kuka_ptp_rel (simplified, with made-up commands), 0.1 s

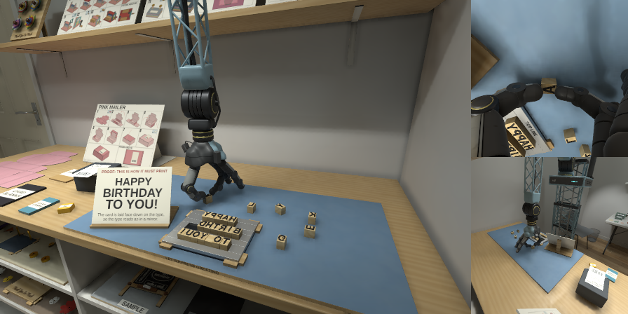R joints -9 69 -1 104 10 7 31, 637 76 34, 0 0 -100, 84 -55 0, 16, tips 0 -22 158, 30 113 166, 0 18 160, -30 114 166. Torso joints 806. Camera 16 -167 374, 92 22 -31, 23 -97 -3

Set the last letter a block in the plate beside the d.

PTP_REL {A1 0.04, A2 -1.44, A3 -0.23, A4 1.17, A5 1.03, A6 0.32, A7 1.07}
GRIP(1.4)
SET_ring({ring_x 0.0, ring_y -0.9, ring_z -0.2})
